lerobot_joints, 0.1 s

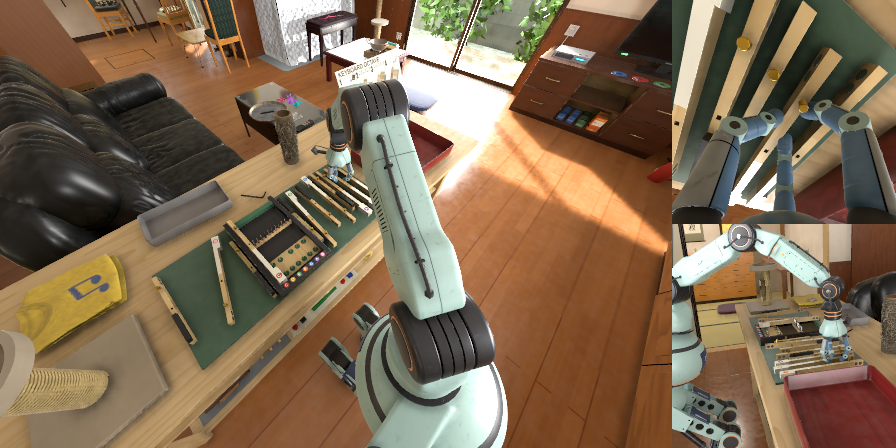R joints 31 47 71 8 53 54, 508 -322 32, 2 0 -100, 2 -100 0, 27, tips 0 -9 147, 23 14 147, -23 15 146. Torso joints 195. Base. Camera 28 159 673, 41 -40 -82, -70 -71 0
{"j1.pos": 31.2, "j2.pos": 46.7, "j3.pos": 70.9, "j4.pos": 7.5, "j5.pos": 52.9, "j6.pos": 53.6, "grip.pos": 19, "thumb_x.pos": 0.0, "thumb_y.pos": -9.2, "thumb_z.pos": 146.6, "index_x.pos": 23.2, "index_y.pos": 14.4, "index_z.pos": 146.5, "middle_x.pos": -23.1, "middle_y.pos": 14.7, "middle_z.pos": 146.4, "t1.pos": 194.9, "forward.pos": 0.0, "left.pos": 0.0, "turn_left.pos": 0.0}

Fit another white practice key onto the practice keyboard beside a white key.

{"j1.pos": 31.4, "j2.pos": 43.7, "j3.pos": 70.9, "j4.pos": 7.3, "j5.pos": 55.9, "j6.pos": 53.8, "grip.pos": 8, "thumb_x.pos": 0.0, "thumb_y.pos": 4.7, "thumb_z.pos": 138.7, "index_x.pos": 17.3, "index_y.pos": 3.2, "index_z.pos": 142.8, "middle_x.pos": -18.4, "middle_y.pos": 5.0, "middle_z.pos": 143.5, "t1.pos": 195.0, "forward.pos": 0.0, "left.pos": 0.1, "turn_left.pos": 0.0}
